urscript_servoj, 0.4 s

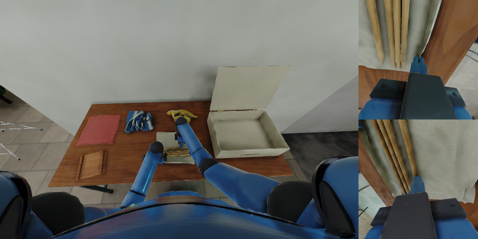R joints -22 23 66 5 -103 -68, 479 -34 26, -26 0 -97, 97 1 -26, 0. L joints -20 -7 105 0 -98 -70, 371 110 21, 0 0 -100, -100 0 0, 2. Torso joints 740. Base. Camera 104 -3 858, 60 -2 -80, -4 -100 0
servoj([-0.3791, 0.3972, 1.1559, 0.0957, -1.7968, -1.1905]) # right
rq_move(255) # right
servoj([-0.3502, -0.1283, 1.8280, -0.0003, -1.7034, -1.2174]) # left
rq_move(249) # left
set_torso([0.740])
set_base([0.000, 0.000, 0.0000])

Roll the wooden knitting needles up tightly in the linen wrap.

servoj([-0.3959, 0.3338, 1.2940, 0.0680, -1.8002, -1.1731]) # right
rq_move(214) # right
servoj([-0.3509, -0.1292, 1.8294, -0.0007, -1.7030, -1.2169]) # left
rq_move(244) # left
